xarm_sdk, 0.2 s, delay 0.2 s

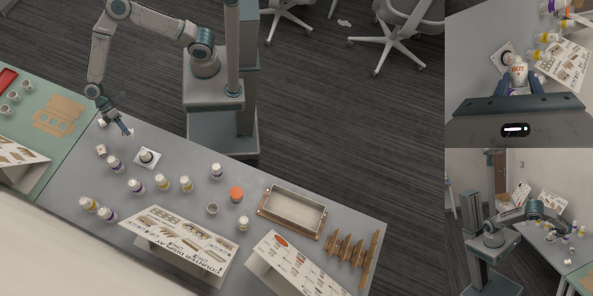R 411 364 156, -47 57 -67, -43 52 74, 39. Base. Camera -50 1038 1443, 2 -41 -91, -100 3 -4
arm.set_servo_cartesian([411.5, 364.2, 156.4, 132.1, 0.0, -140.3])
arm.set_gripper_position(302)
base.move(0.0, 0.0, 0.0)

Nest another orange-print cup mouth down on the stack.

arm.set_servo_cartesian([384.0, 395.1, 159.4, 138.7, 28.4, -131.3])
arm.set_gripper_position(300)
base.move(0.1, 0.0, 0.0)
